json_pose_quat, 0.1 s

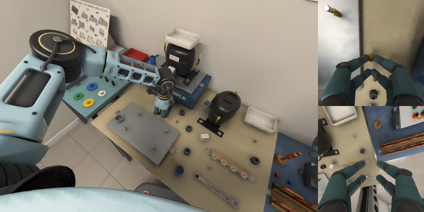R 315 -389 1035, 0 1 -100, -62 -79 -1, 24, tips 19 -20 131, 19 20 131, -19 20 131, -19 -20 131. L 475 72 841, 0 0 -100, 93 -36 0, 6, tips 19 11 131, 19 -11 131, -19 -6 131, -19 6 131. Base. Camera 125 14 1380, 58 14 -80, 22 -97 0
{"right": {"position": [0.315, -0.389, 1.035], "rotation": [0.004, -0.945, 0.326, 0.001], "gripper": 0.024, "thumb": [0.019, -0.020, 0.131], "index": [0.019, 0.020, 0.131], "middle": [-0.019, 0.020, 0.131], "ring": [-0.019, -0.020, 0.131]}, "left": {"position": [0.475, 0.072, 0.841], "rotation": [0.001, 0.823, 0.568, 0.000], "gripper": 0.006, "thumb": [0.019, 0.011, 0.131], "index": [0.019, -0.011, 0.131], "middle": [-0.019, -0.006, 0.131], "ring": [-0.019, 0.006, 0.131]}, "base": [0.000, 0.000, 0.000]}

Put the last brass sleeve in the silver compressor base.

{"right": {"rotation": [0.003, -0.945, 0.326, 0.000], "index": [0.019, 0.021, 0.131]}, "left": {"position": [0.430, 0.123, 0.858], "rotation": [0.000, 0.826, 0.564, 0.000], "gripper": 0.000, "thumb": [0.019, 0.004, 0.129], "index": [0.019, -0.001, 0.127], "middle": [-0.019, 0.004, 0.127], "ring": [-0.019, -0.003, 0.127]}}
